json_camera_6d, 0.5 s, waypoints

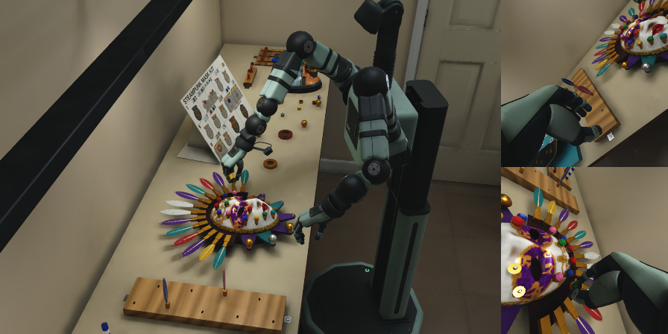R -59 41 1822, 1 81 59, -87 30 -40, 6, tips 13 26 105, 13 50 105, 6 38 54, -8 36 48. L 159 185 1453, 2 81 59, 100 4 -7, 27, tips 13 -20 104, 18 -58 105, 3 -59 105, -10 -59 102. Base. Camera 1249, -1 -81 -59
{"right": {"position": [-0.059, 0.041, 1.822], "rotation": [0.498, 0.510, -0.701, -0.867, 0.301, -0.398], "gripper": 0.006, "thumb": [0.013, 0.026, 0.105], "index": [0.013, 0.050, 0.105], "middle": [0.006, 0.038, 0.054], "ring": [-0.008, 0.036, 0.048]}, "left": {"position": [0.159, 0.185, 1.453], "rotation": [0.081, -0.586, 0.806, 0.997, 0.035, -0.075], "gripper": 0.027, "thumb": [0.013, -0.020, 0.104], "index": [0.018, -0.058, 0.105], "middle": [0.003, -0.059, 0.105], "ring": [-0.010, -0.059, 0.102]}, "base": [0.000, 0.000, 0.000]}

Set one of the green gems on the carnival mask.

{"right": {"position": [-0.073, 0.084, 1.780], "rotation": [0.568, 0.481, -0.668, -0.823, 0.335, -0.458], "gripper": 0.000, "thumb": [0.014, 0.034, 0.102], "index": [0.014, 0.043, 0.104], "middle": [0.006, 0.038, 0.054], "ring": [-0.008, 0.036, 0.048]}, "left": {"position": [0.159, 0.185, 1.453], "rotation": [0.082, -0.585, 0.807, 0.997, 0.036, -0.075], "gripper": 0.026, "thumb": [0.013, -0.019, 0.104], "index": [0.018, -0.059, 0.105], "middle": [0.003, -0.059, 0.105], "ring": [-0.010, -0.059, 0.103]}, "base": [0.000, 0.000, 0.000]}
